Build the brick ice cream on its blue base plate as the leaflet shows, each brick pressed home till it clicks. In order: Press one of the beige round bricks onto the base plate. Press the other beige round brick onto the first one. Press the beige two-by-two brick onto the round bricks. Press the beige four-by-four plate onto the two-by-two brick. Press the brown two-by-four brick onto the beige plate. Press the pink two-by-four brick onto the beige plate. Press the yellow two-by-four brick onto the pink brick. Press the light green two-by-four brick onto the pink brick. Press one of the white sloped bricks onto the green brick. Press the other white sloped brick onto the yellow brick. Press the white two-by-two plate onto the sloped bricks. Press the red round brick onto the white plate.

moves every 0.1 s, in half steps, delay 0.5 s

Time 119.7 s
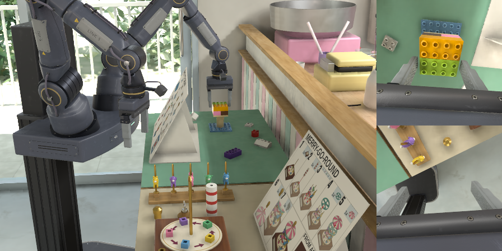C519 R464621576500600500470500405110e404513586 L533655754501600501400501496073e489534735

L431554582493408498500
L422576574494406495500e514536546
L414584562496412495500
L417576551498420494500
L435556535499440496500
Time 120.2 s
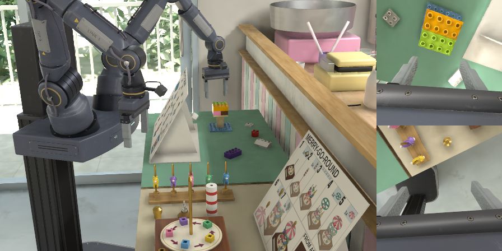C519 R464621576500600500470500405110e404513586 L527647766502600497409500459076e482530741

L464530517499468498500
L485512507499488498500
L494502500
L498498499500500500500
hold
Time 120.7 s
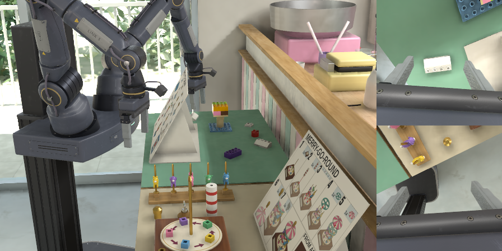C519 R464621576500600500470500405110e404513586 L508665782508600496461500408088e483538752

hold
L498510501
L499522498
L499534498
L498538501500500500460
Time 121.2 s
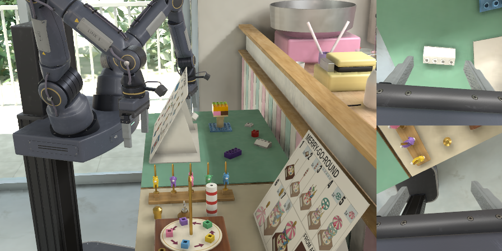C519 R464621576500600500470500405110e404513586 L504669784510599497475500403088e482540756

L498528501500500500460
L498518501500500500460
hold
L498500499502500499460
L498498501502500499460
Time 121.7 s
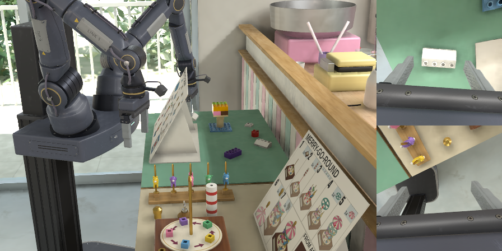C519 R464621576500600500470500405110e404513586 L504674784510599497475500403088e484543758

L498498499499500498490
L498498499499500498490
L498498501500500500490
hold
hold
